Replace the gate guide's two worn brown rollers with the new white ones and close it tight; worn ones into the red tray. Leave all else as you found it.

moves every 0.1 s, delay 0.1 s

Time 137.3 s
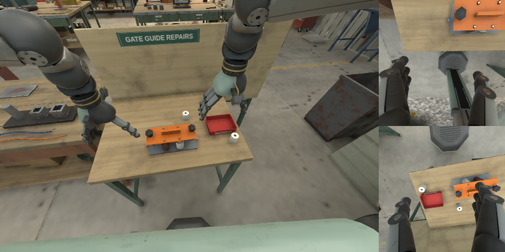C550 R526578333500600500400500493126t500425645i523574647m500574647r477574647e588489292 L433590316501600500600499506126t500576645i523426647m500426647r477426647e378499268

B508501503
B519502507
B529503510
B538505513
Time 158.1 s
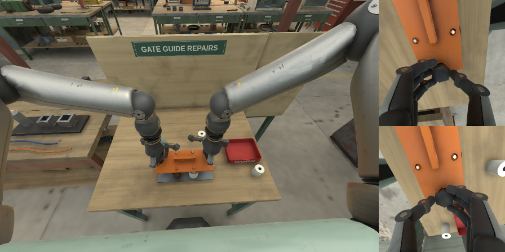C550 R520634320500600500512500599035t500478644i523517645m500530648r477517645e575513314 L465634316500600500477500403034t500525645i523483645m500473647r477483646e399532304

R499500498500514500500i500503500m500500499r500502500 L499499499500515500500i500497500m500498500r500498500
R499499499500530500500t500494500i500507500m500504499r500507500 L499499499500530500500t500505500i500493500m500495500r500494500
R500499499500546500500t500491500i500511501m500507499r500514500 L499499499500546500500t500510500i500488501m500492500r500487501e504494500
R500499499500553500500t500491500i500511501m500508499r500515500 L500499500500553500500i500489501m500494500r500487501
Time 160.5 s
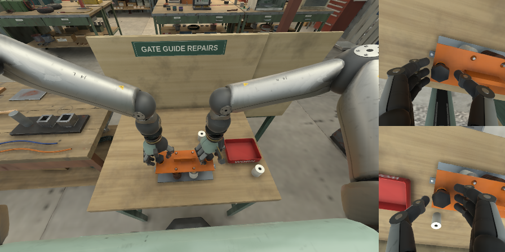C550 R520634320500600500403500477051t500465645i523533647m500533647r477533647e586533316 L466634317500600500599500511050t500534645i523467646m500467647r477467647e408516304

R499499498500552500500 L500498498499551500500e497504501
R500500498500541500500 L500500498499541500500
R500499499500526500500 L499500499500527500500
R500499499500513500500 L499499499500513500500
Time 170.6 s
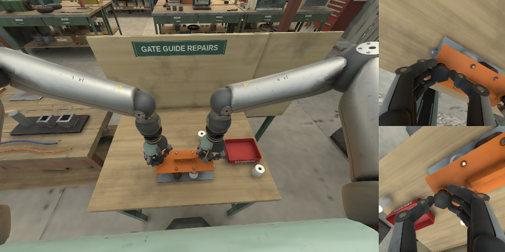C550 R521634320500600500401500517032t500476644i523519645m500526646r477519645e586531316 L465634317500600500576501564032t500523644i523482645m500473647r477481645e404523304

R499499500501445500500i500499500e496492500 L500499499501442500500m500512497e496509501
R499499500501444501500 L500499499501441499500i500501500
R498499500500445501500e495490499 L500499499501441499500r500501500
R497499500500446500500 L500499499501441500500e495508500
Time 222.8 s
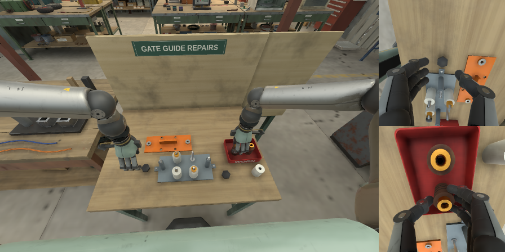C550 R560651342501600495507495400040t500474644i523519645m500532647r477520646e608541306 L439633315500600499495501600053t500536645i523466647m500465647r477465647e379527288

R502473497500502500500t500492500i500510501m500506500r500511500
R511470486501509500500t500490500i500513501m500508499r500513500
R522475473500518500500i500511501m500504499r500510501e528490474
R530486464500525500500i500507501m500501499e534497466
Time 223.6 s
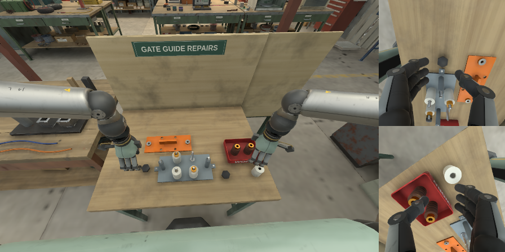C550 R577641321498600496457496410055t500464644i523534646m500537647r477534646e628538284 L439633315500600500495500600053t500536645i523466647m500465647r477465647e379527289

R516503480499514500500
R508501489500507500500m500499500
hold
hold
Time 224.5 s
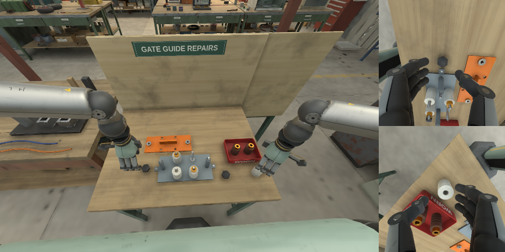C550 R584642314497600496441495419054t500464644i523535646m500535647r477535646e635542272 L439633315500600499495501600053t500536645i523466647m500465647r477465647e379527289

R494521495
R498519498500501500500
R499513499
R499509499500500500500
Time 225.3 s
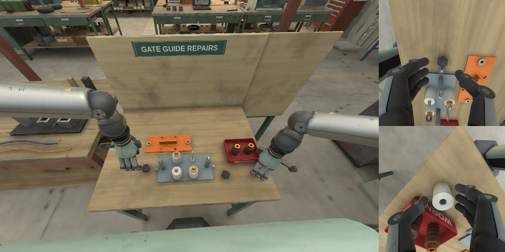C550 R581653313497600496441495419054t500464644i523535646m500535647r477535646e634546275 L439633315500600500495501600053t500536645i523466647m500465647r477465647e379527289

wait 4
R499499499
hold
hold
hold
Rt500503500i500497500m500497500r500497500
R500498500t500507500i500493500m500493500r500493500
Rt500510500i500490500m500490500r500490500
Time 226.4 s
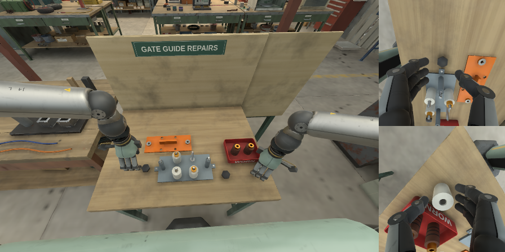C550 R581653313497600496441495420053t500464644i523534646m500535647r477534646e634547275 L439633315500600499495501600053t500536645i523466647m500465647r477465647e379527289

R499500499t500511500i500489500m500489500r500489500
Rt500511500i500489500m500488500r500489500
Rt500503499i500500499m500498499r500500499
Rt500511496i500498498m500493497r500498498
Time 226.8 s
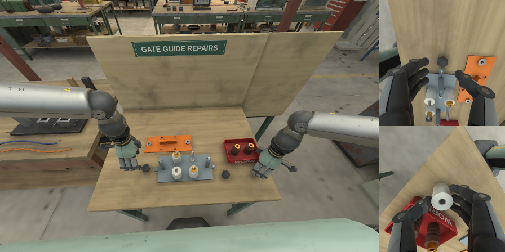C550 R581653313497600496441495420037t500472645i523521647m500527648r477521647e634547276 L439633315500600500495500600053t500536645i523466647m500465647r477465647e379527289

R500500499t500520492i500494497m500488495r500494497
Rt500521492i500492498m500486496r500492498
Rt500521492i500492498m500480495r500491498
Rt500519493m500477494
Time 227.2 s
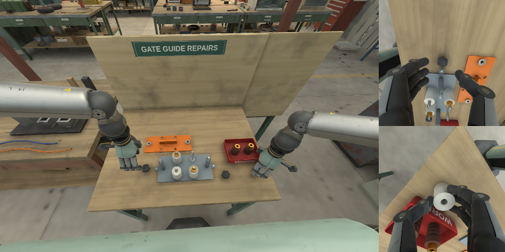C550 R581653313497600496441495420036t500477643i523518644m500530647r477519645e633547276 L439633315500600499495501600053t500536645i523466647m500465647r477465647e379527289

Rt500520493r500492498
R499497499
R494484500500498500500i500495499
R487470502500496500500
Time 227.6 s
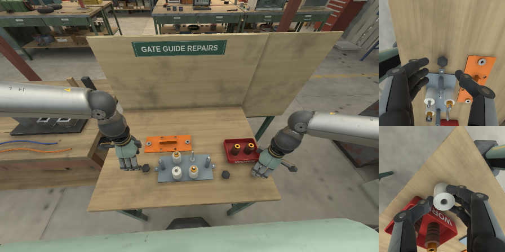C550 R581652313497600496441495419035t500476644i523517644m500529647r477518645e633546275 L439633315500600499495501600053t500536645i523466647m500465647r477465647e379527289

R471465505500492500500
R456466509500489500500
R448469511500487500500e467479545
R446473511500486499500
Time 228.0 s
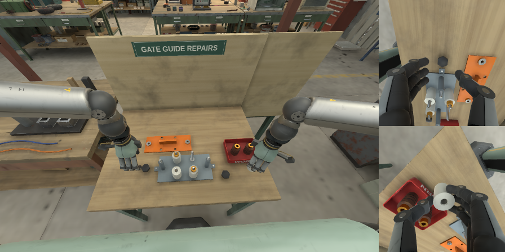C550 R569640316497600496450495413035t500476644i523517645m500529647r477518645e629541283 L439633315500600500495500600053t500536645i523466647m500465647r477465647e379527289

R446476511500486500500e456475543
R446477510500487501500e454471537
R446478510500487500500
R445482510500486500500
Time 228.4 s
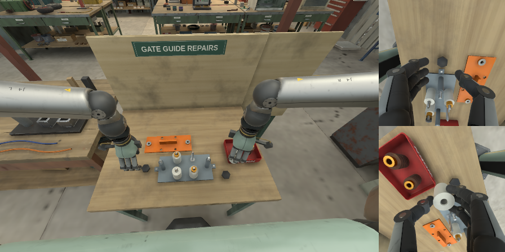C550 R546629321499600495469495405035t500476644i523517645m500529647r477518645e611530301 L439633315500600499495501600053t500536645i523466647m500465647r477465647e379527288

R443488512500486501500
R442493512500486501500
R443499512500486501500e442498522
R446505511500487500500e444500518
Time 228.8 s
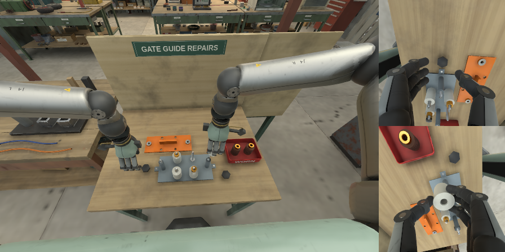C550 R521623326500600495490495401035t500476644i523517645m500529647r477518645e588525314 L439633315500600500495501600053t500536645i523466647m500465647r477465647e379527289

R459510508500490500500e456505512
R475511504501494501500
R489507501501497501500
R499502500
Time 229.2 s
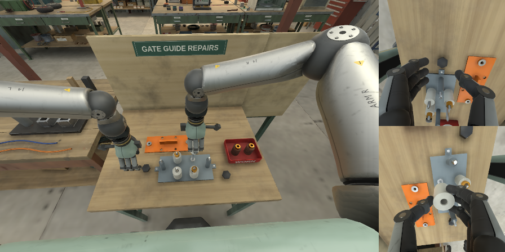C550 R502627330501600495506495400035t500476644i523517645m500529647r477518645e568527320 L440633314500600499495501600053t500536645i523466647m500465647r477465647e380527288

hold
hold
hold
hold
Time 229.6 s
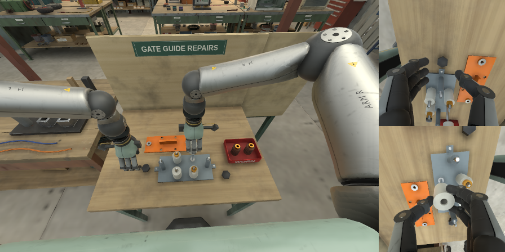C550 R502628331501600495506495400035t500476644i523517645m500529647r477518645e567527320 L439633315500600500495500600053t500536645i523466647m500465647r477465647e379527288

hold
R502499499
R503499498
hold
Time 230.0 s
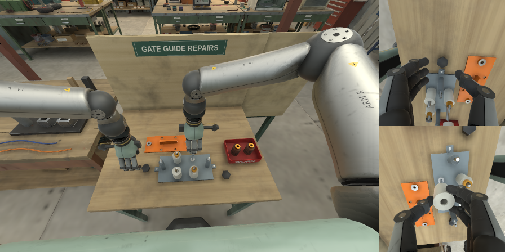C550 R502628331501600495506495400035t500476644i523517645m500529647r477518645e568527320 L439633315500600499495501600053t500536645i523466647m500465647r477465647e379527288

hold
hold
R501505499499500501500
R501511499498500501500
R501513500498500501500
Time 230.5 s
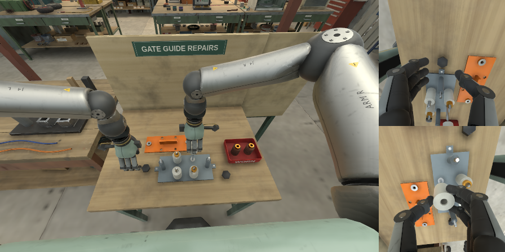C550 R502629330500600494506494400035t500476644i523517645m500529647r477518645e568528320 L439633315500600500495500600053t500536645i523466647m500465647r477465647e379527288

R501511499
R501506499
hold
hold
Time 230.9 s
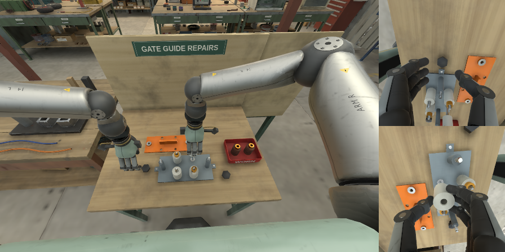C550 R502634330499600493506493400035t500476644i523517645m500529647r477518645e568531320 L439633314500600499495501600053t500536645i523466647m500465647r477465647e379527288

R500512498
R500525499
R501530499t500519493i500495498r500492497
R501529499
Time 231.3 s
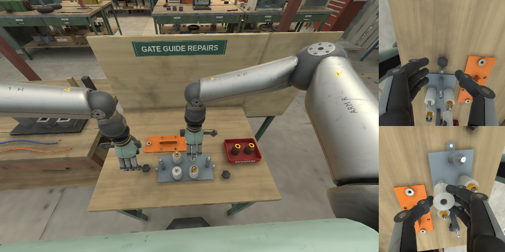C550 R502639331499600493506493400035t500476644i523517645m500529647r477518645e567535321 L439633315500600500495500600053t500536645i523466647m500465647r477465647e379527289

R501522499500500500500
R501515498
R501506498
R501501499
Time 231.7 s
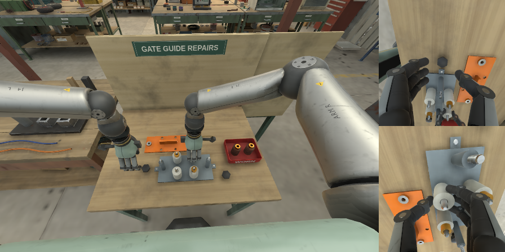C550 R502650330500600492507492401035t500476644i523517644m500529647r477518645e565541322 L439633314500600499495501600053t500536645i523466647m500465647r477465647e379527288

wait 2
Rt500515495i500497499m500483496r500494498
R501498499t500505499i500499500m500494499r500498500
Rt500499500i500501500m500501500r500501500
hold
Ri500501500m500501500r500501500
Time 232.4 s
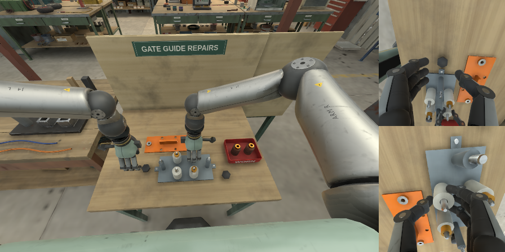C550 R502650331500600492507492401039t500474644i523517645m500530647r477519645e565542322 L439633315500600500495501600053t500536645i523466647m500465647r477465647e379527288

R501496499t500500499i500501500r500501500
R501485499t500498500i500503500m500503500r500503500e500488499
R501473499t500493500i500511500m500507499r500511500
R501470499t500491501i500513502m500506500r500513501
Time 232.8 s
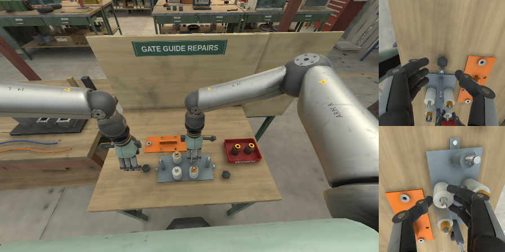C550 R502644331500600493507493400044t500472644i523522645m500534647r477523645e566537322 L439633314500600499495501600053t500536645i523466647m500465647r477465647e379527288

R501475498t500493501m500503500r500510501
R501485499i500506501m500499500
Rt500499500m500498500
Rm500497500
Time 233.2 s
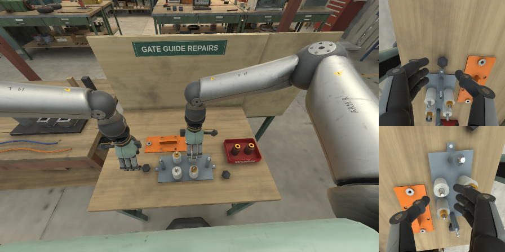C550 R502637331500600493507493400053t500466645i523532646m500536647r477533646e567533321 L439633315500600500495500600053t500536645i523466647m500465647r477465647e379527289

Ri500501500m500497500
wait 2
Rt500497501i500504501m500501501r500504501
R501499499t500488503i500519502m500512502r500518502
Rt500477504i500541499m500526503r500540499
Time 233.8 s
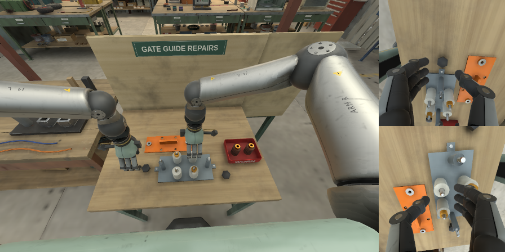C550 R502637331500600492507492401051t500465645i523533647m500534647r477534646e567533321 L439633315500600500495501600053t500536645i523466647m500465647r477465647e379527289

Rt500467501i500553490m500533500r500554489
Rt500471498i500547483m500529497r500543487
Ri500524488r500528486
Rt500488497i500513491r500516489
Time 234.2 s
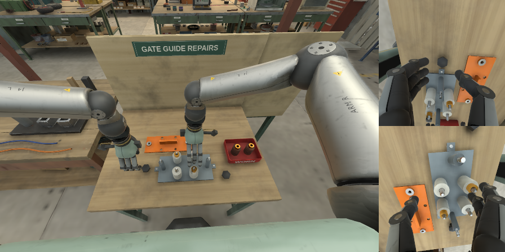C550 R502637331500600492507492401113t500436648i523587641m500567649r477586641e567533321 L439633315500600500495501600053t500536645i523466647m500465647r477465647e379527288

Rt500492497i500509493r500510492
Rt500496499
R504494499t500502499m500497500
R511483501t500507500m500493500
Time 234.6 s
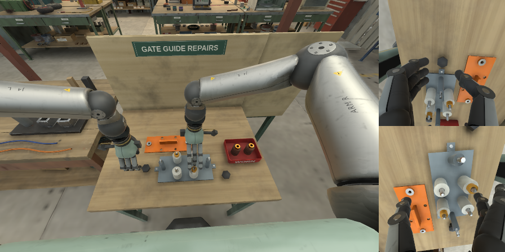C550 R502637331500600492507492401126t500425645i523601630m500574647r477602630e567533321 L439633315500600500495501600053t500536645i523466647m500465647r477465647e379527288

R521480503501500500500t500510500m500490500
R532486504t500510499m500490499
R539494505502500500500t500509499m500490499
R542498506t500508500m500490500e533495489
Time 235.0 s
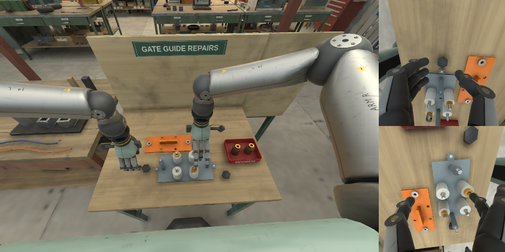C550 R511631332500600493507493400111t500435646i523602629m500563647r477603629e576529319 L439633315500600500495500600053t500536645i523466647m500465647r477465647e380527289

R542499505501500500500t500506500m500490500
R541499505501500500500t500506500m500489500
R541500505502500499500t500507499m500489498
R541500506t500508499m500488493
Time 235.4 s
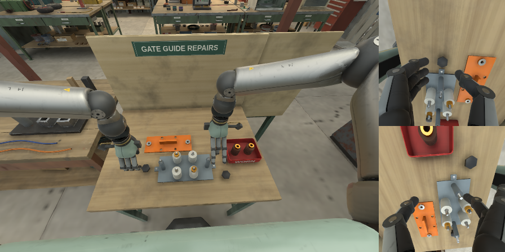C550 R528630335499600495507495400090t500443645i523602629m500551647r477603629e591527313 L439633315500600499495501600053t500536645i523466647m500465647r477465647e379527288

R540501506502500500500t500508499m500489489
R540504506t500508499m500490487e524502485
R538510505501500499500t500509496m500490491e521503487
R537515505502500499500t500509492m500496495e519508488
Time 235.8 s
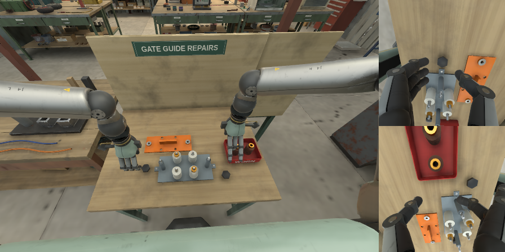C550 R546631338499600498507498400066t500451644i523602629m500535636r477603629e604528306 L439633315500600500495500600053t500536645i523466647m500465647r477465647e379527288

R530518504t500509489m500496498
R521518503501500500500t500509487m500497499
R511514501t500510491
R504506499t500506499m500497499
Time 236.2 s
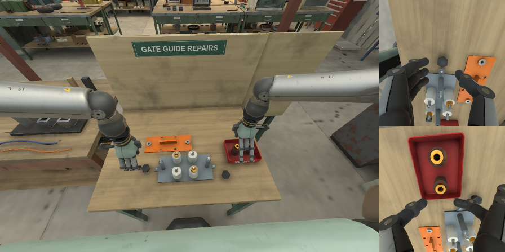C550 R559639340500600499507499400047t500464634i523602629m500529631r477603629e611532302 L439633315500600499495501600053t500536645i523466647m500465647r477465647e379527289

Rt500503504i500496503m500489496r500496503
Rt500496501i500500499m500500501r500500501
Rt500500498i500501499m500502501r500501499
Rt500501497m500505502
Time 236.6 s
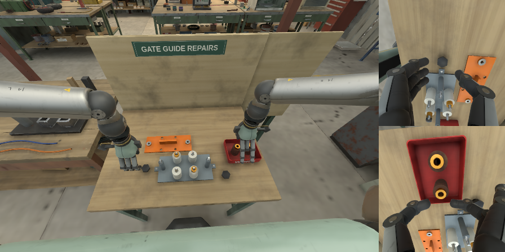C550 R561641340500600500507500400036t500469632i523600631m500522629r477600631e612533301 L439633315500600500495501600053t500536645i523466647m500465647r477465647e379527289

Rt500503498
hold
R499503499t500502500
R499509499
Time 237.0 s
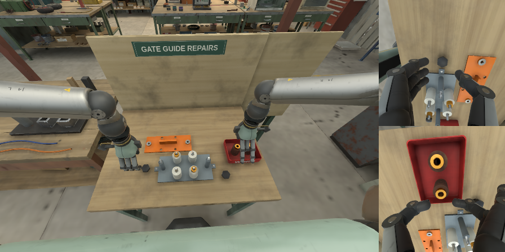C550 R560641340500600500507500400039t500470629i523603629m500527631r477602629e612533301 L439633315500600500495501600053t500536645i523466647m500465647r477465647e379527289

R500510499
R500505499
hold
R500499499
